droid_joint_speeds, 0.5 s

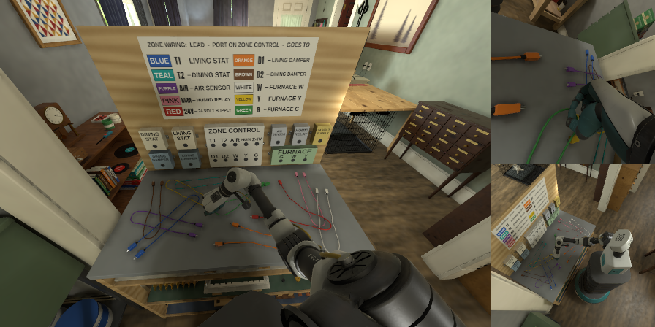R joints 23 19 76 -124 86 80, 506 -169 878, 31 0 -95, -1 100 0, 0, tips 18 37 107, 20 49 108, 7 45 63, -10 43 56, -22 42 51. Torso joints 400. Base. Head -33 39. Camera 69 -50 1513, 64 -42 -64, -55 -84 0

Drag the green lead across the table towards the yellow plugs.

[-0.02, -0.03, -0.08, -0.01, -0.07, -0.08, 1.00, 0.000, -0.003, 0.002, 0.000, 0.002, 0.001, 0.000, 0.000, 0.000, 0.000, 0.000, 0.000, 0.000, 0.000, 0.000, 0.000, 0.000, 0.000, 0.000, 0.00, 0.00]
